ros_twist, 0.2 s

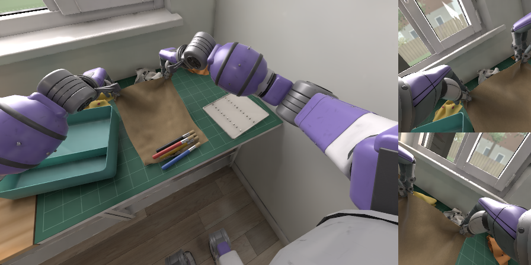R 664 -112 139, 28 21 -94, 92 21 33, 0, tips 15 43 125, 21 51 126, 5 50 127, -12 47 122. L 641 77 140, 32 -15 -94, -94 2 -33, 0, tips 19 -42 126, 22 -54 127, 6 -43 123, -13 -47 122. Base. Head -23 56. Camera 151 -28 500, 51 -22 -83, -40 -92 0

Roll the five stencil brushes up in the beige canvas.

right_twist: {linear: {x: 0.085, y: 0.009, z: -0.091}, angular: {x: -0.01, y: 0.10, z: 0.01}}
right_gripper: {position: 0.000}
right_thumb: {thumb_x: 0.000, thumb_y: 0.000, thumb_z: 0.000}
right_index: {index_x: 0.000, index_y: 0.000, index_z: 0.000}
right_middle: {middle_x: 0.000, middle_y: 0.000, middle_z: 0.000}
right_ring: {ring_x: 0.000, ring_y: 0.000, ring_z: 0.000}
left_twist: {linear: {x: 0.085, y: 0.010, z: -0.092}, angular: {x: 0.00, y: 0.10, z: 0.00}}
left_gripper: {position: 0.000}
left_thumb: {thumb_x: 0.000, thumb_y: 0.000, thumb_z: 0.000}
left_index: {index_x: 0.000, index_y: 0.000, index_z: 0.000}
left_middle: {middle_x: 0.000, middle_y: 0.000, middle_z: 0.000}
left_ring: {ring_x: 0.000, ring_y: 0.000, ring_z: 0.000}
cmd_vel: {linear: {x: 0.000, y: 0.000}, angular: {z: 0.00}}
head: {pan: 0.00, tilt: 0.00}
